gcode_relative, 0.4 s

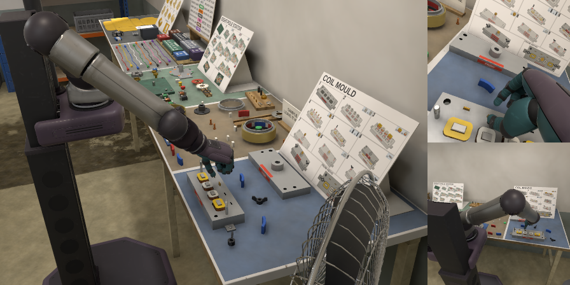R 366 -350 74, 9 22 -97, 99 -12 6, 8, tips 15 29 124, 16 60 125, 6 44 73, -10 40 65, -22 40 59. Base. Camera 46 -1335 706, 26 85 -46, 95 -32 -4

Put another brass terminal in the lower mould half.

G91 G1 X47.7 Y80.7 Z5.0 A-1.8 B0.7 C-1.0 S3.9
M100 (thumb) 0.0 2.1 0.2
M100 (middle) 0.0 0.2 1.1
